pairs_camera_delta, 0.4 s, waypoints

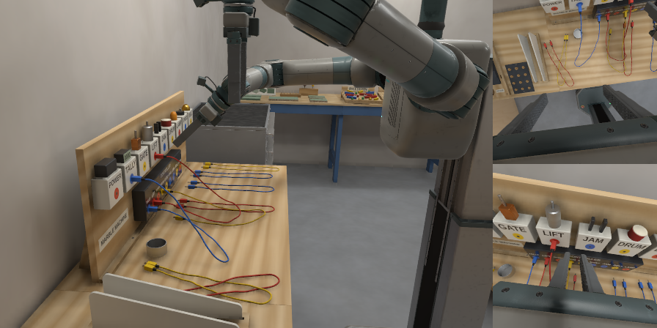R -218 -74 1275, -72 64 28, 9 -31 95, 24. L -19 -160 885, -1 95 32, 8 -31 95, 128. Base. Camera 583, 1 -95 -31

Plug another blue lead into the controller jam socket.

R: position x=+44 y=+24 z=+158 rotation rx=+0.0 ry=+0.1 rz=-0.2 grip=-1 | L: position x=+0 y=+0 z=+1 rotation rx=-0.1 ry=+0.0 rz=+0.0 | base forward=+0 left=+0 turn_left=+0.0
